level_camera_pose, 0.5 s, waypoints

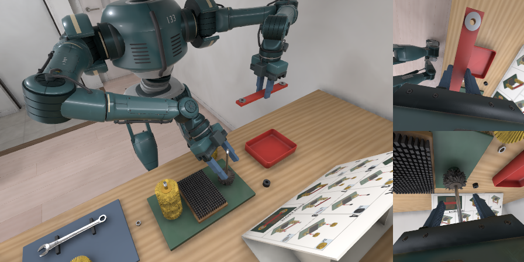R 68 473 372, 57 72 -39, 54 2 84, 67. L 213 377 615, 0 100 1, 52 1 -85, 28. Base. Camera 571, -4 66 75, 100 6 0
R517618343557572461554502584067 L553594404500600501552501415028 B500500500

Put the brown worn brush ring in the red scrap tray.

R515621344557573462554502584067 L553594404500600501552501415000
